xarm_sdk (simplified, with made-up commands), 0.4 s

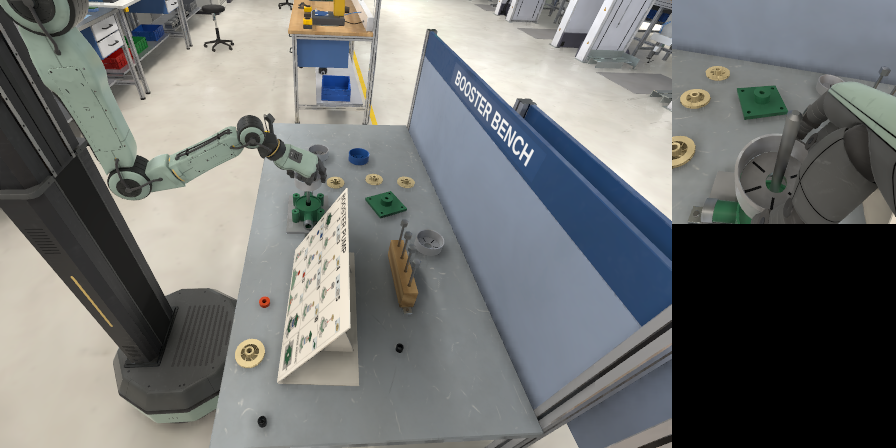R 558 142 172, 11 41 -91, 97 -26 0, 57, tips 19 6 149, 20 109 150, 8 54 76, -13 51 67. Base. Camera 565 -767 808, 8 73 -68, 100 -6 4
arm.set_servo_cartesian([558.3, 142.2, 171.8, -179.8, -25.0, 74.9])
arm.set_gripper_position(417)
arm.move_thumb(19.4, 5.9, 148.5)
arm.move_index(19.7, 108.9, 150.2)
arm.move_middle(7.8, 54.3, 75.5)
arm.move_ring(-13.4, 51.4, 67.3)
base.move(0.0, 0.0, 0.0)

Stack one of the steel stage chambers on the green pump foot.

arm.set_servo_cartesian([558.0, 141.6, 108.0, -180.1, -25.0, 74.8])
arm.set_gripper_position(307)
arm.move_thumb(21.5, 32.8, 146.6)
arm.move_index(20.8, 81.6, 149.4)
arm.move_middle(7.8, 53.5, 76.0)
arm.move_ring(-13.4, 51.0, 67.5)
